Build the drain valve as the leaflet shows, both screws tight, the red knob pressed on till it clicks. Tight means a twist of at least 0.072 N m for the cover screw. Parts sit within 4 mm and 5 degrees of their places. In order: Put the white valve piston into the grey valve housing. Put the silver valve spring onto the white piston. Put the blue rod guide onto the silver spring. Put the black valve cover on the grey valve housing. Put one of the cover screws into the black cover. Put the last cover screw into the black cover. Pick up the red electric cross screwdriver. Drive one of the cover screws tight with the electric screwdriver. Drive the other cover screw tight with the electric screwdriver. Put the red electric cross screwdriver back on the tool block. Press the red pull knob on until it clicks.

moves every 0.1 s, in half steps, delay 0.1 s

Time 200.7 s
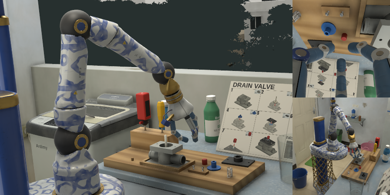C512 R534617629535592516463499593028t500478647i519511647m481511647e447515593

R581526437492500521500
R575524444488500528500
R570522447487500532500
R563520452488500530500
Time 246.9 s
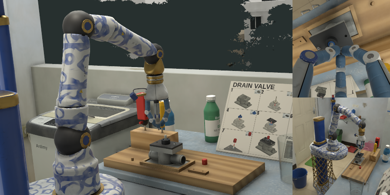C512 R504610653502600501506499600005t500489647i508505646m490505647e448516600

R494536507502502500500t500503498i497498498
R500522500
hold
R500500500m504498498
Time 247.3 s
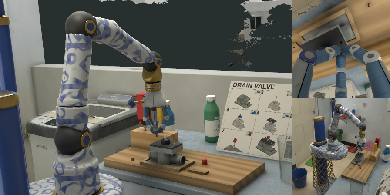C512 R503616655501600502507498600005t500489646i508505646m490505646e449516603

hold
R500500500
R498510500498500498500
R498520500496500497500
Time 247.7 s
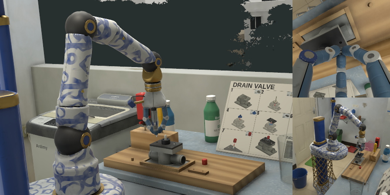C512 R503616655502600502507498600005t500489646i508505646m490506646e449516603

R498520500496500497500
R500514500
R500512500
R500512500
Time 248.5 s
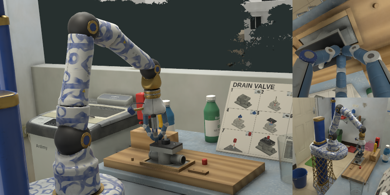C512 R502622655503600500507500600005t500489646i508505646m490506646e450517605

hold
hold
Rt500503499i497498499m502497499
R500502500t500501500i499499500m501499500
Rt500499500i501500500m500501500
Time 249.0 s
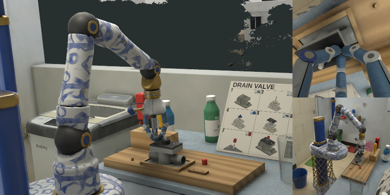C512 R502623655503600500507500600006t500489646i508505647m490505646e451517605

Rt500499500i501501500m499501500
Rt500498499i502501499
R500496500t500497500i502502500m498501500
R500478500t500494500i506504500m495503500
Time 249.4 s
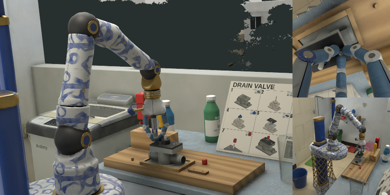C512 R502623655503600500507500600009t500487646i510506646m489506647e451517606

R500454500t500489500i511506500m490506499
R500430502502502498500t500485500i514508500m486508500
R498414510504504499500t500483500i516509500m484509500
R495408523511508496500t500482500i517509500m483510500
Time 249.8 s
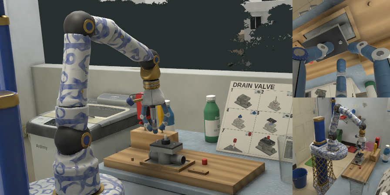C512 R502611655504600502508498600035t500474646i521512646m478513646e448516601

R492414537518512494500t500486500i514508500m487507500
R488430549524516491500i509505500
R486452556526520491500
R487466563528522492500
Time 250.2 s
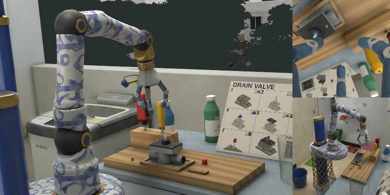C512 R500595664511598515518483597068t500458646i536521646m464521646e443515594

R486474567526524491500
R484472578522528494500
R481468590516530501500
R483468592504530511500
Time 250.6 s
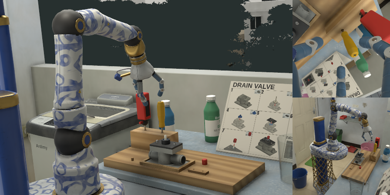C512 R497588681519594528535466588070t500457646i537521646m463521646e441514594

R484468587496528518500
R487472579492524519500
R488478567490520516500e522526582
R491488551493516513500
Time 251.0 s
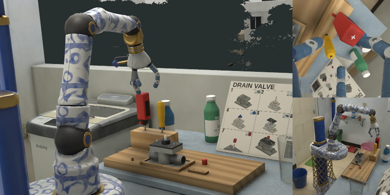C512 R494581698513597522555475579070t500457646i537521646m463521646e447518609

R493502535496510507500
R497504516499506504500
R499502504500502502500
hold
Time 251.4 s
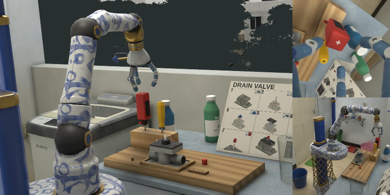C512 R493581705510598518562480576070t500457646i537521646m463521646e450522620

hold
R498522502489498504500t500503500i498499500m502499500
R497544504480498506500i496498500m504498500
R499562506478500508500t500505499i493496499m507496499
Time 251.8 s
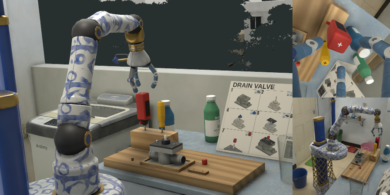C512 R492584704507599513562485577068t500458646i536521646m464521646e451523622

R500568502480500508500t500501500i499499500m501500500
R502570500489500506500
R502572500
R500566500
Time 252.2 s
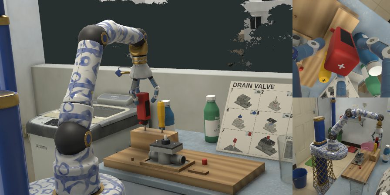C512 R492599705503600502562497578063t500460646i534519646m466520646e454528631

R500558500
R502546500
R502530498
R500514498
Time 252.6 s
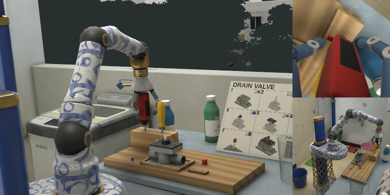C512 R492611705503600502562497578064t500460646i534520646m466520646e455529633

R500504500
R500500500498500500500
hold
hold
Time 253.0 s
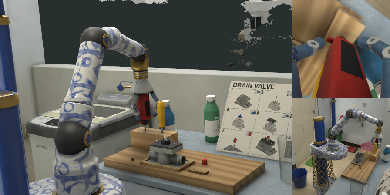C512 R492612705503600501562497578064t500460646i534520646m466520646e455530633

Rt500502500i498499500m502499500
Rt500505500i496498500m504498500
Ri496498500
Rt500505500i496498500m504498500
Rt500505500i496498500m504498500
Ri496498500m504498500
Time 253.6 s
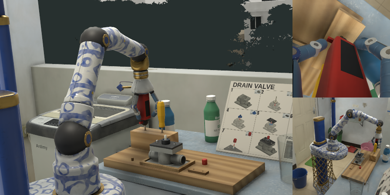C512 R492612705503600501562497578055t500465646i531518646m469518646e455530633

Rt500504500i496498500m504498500
Rt500504500i496498500m504498500
Rt500504500i501500500m499500500
Rt500502500i501500500m499500500
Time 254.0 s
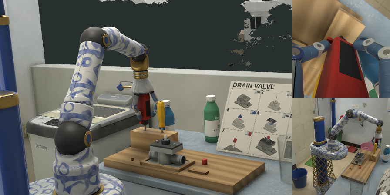C512 R492612705503600501562497578047t500470646i528516647m472516647e455530633

Rt500506498i490494497m510494497
Rt500513495i480489492m520489492
R500496500t500519492i474485488m526485488
R500478500i475487488
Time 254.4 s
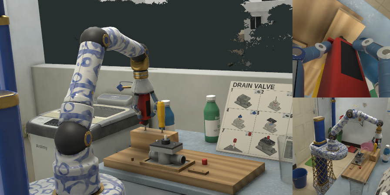C512 R492612705503600501562497578042t500473646i527514646m474514646e455530633

R498454500m524488488
R498432498
R498416498
R500422498
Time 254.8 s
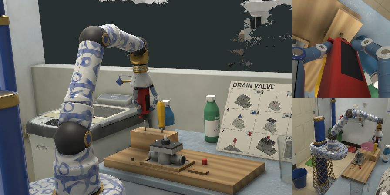C512 R492604705503600501562497578041t500474646i526514646m474514646e454529632

R502438492
R507448469
R513452439
R518470416
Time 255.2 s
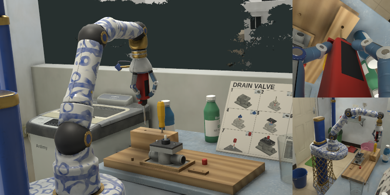C512 R493590702503600501562497578041t500474646i526514646m474514646e454526628

R521486402500500502500
R524494397
R521494398
R521496402
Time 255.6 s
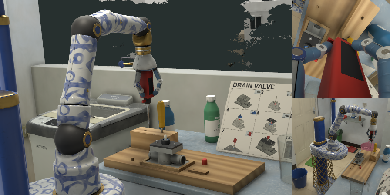C512 R497586682502600502563497578041t500474646i526514646m474514646e451519613

R520496406498500502500
R519494418
R516496434
R512504451
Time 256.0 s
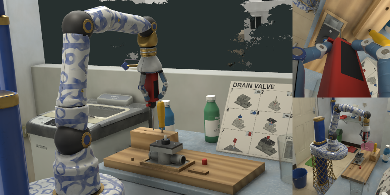C512 R501585662502600501562498578041t500474646i526514646m474514646e446515600

R507510469
R503508484
hold
hold
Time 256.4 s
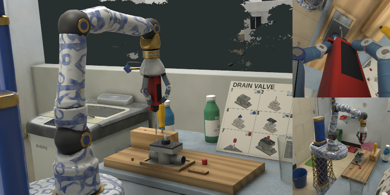C512 R503587655502600501562498578041t500474646i526514646m474514646e445515596

R500498500
R500500500
R500514498
R501526496
R500524498502500498500
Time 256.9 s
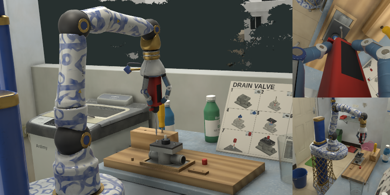C512 R503589655502600500562499578041t500474646i526514646m474514646e445515597

R500516500
R500512500500500500500
R500512500t500516493i475489488
R500512500
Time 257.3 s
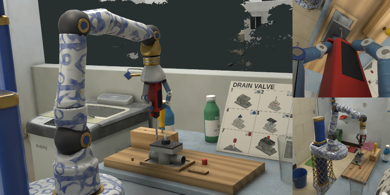C512 R503593654502600501562498578040t500475645i526514646m474514646e445515597

hold
hold
hold
hold
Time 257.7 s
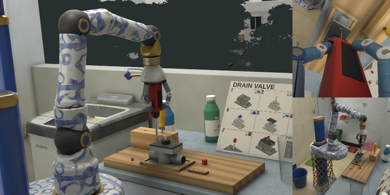C512 R503593654502600501562498578040t500475645i526514646m474514646e445515597

hold
hold
hold
R500510500
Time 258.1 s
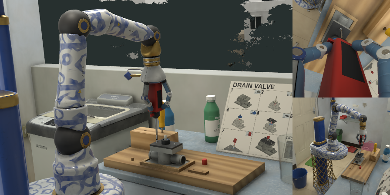C512 R503593654502600501562498578040t500475645i526514646m474514646e445515597

hold
hold
hold
R500510500
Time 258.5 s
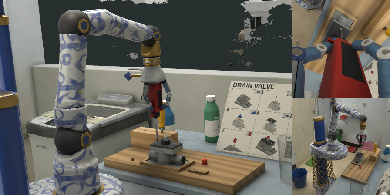C512 R503593654502600501562498578040t500475645i526514646m474514646e445515597

hold
hold
hold
hold
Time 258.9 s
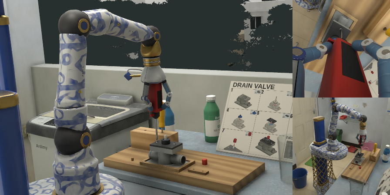C512 R503593654502600501562498578040t500475645i526514646m474514646e445515597

R500508498
hold
hold
hold
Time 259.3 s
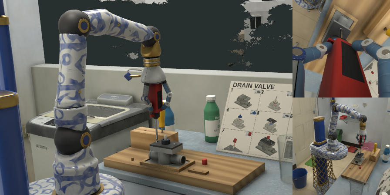C512 R503594654502600501562498578040t500475645i526514646m474514646e445515597

R500508500
hold
hold
R500508500
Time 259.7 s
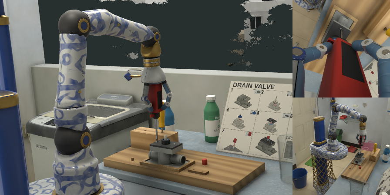C512 R503594654502600501562498578040t500475645i526514646m474514646e445515597

hold
hold
R502508500
hold
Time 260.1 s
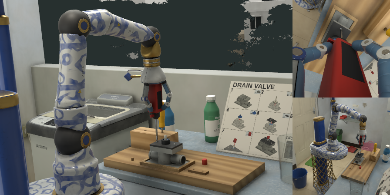C512 R503594654502600501562498578040t500475645i526514646m474514646e445515597

R500508500
hold
R500508500
hold
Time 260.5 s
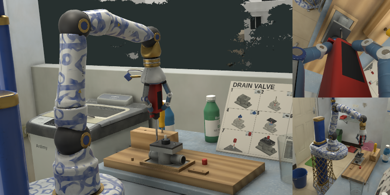C512 R503594654502600501562498578040t500475645i526514646m474514646e445515597

hold
hold
hold
hold
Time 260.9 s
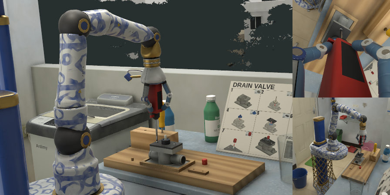C512 R503594654502600501562498578040t500475645i526514646m475515646e445515597

R500508500i472491488m522486489
hold
Ri469495488m518483491
Ri468497488m516481491
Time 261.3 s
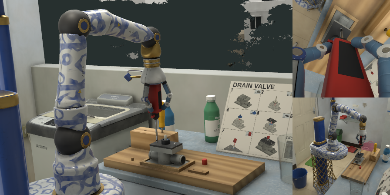C512 R503594654502600501561498579040t500475645i530510646m479518645e445515597

Ri466499488m514480491
Ri466499487m514479490
Ri465500487m514479490
hold
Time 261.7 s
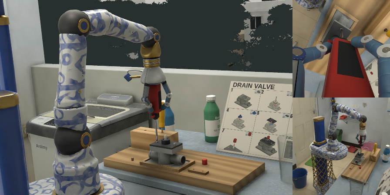C512 R503594654502600501561498579040t500475645i531509646m479517645e445515597

hold
R502504502500490500500t501515494i465501487m515481490
R502502502500474500500
R502500500500468500500
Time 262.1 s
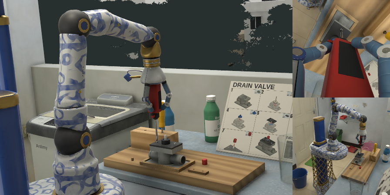C512 R503594654502600501554498584039t500475645i529512646m477514645e445515597

R502498500500468500500
R502494498500468498500t501514494m520485490
R502492498500470498500t501514494i471493487m523487489
R502490498500476500500t501513494i474491487m526489488
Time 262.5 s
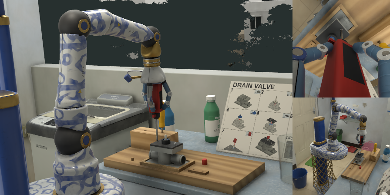C512 R503594654502600501531498595039t500476645i523518646m471510646e445515597

R502492500500482500500t501513494i475489487m527491488
R500496500500490498500t501513494i476488488m527492488
Ri476487488m528493489
hold
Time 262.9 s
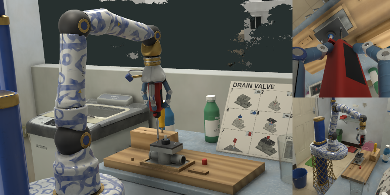C512 R503593654502600502520498598039t500477645i522518646m471510646e445515596

Ri476487487m528493488
R500496500
R500480498i476486487m529494488
R505464495
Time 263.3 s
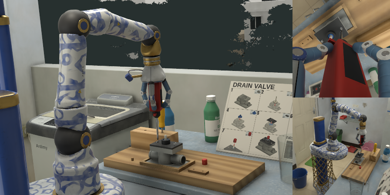C512 R503592654502600502520498598039t500477645i523517646m472511646e445515596

R520452484
R534452472
R547466463t500512495i475486487m529494488
R554484458
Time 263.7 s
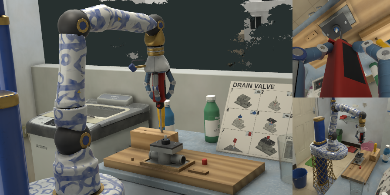C512 R508583650502600502520498598039t500477645i524516646m473512646e445515595

R549502461
R539516469
R524522483
R510522492
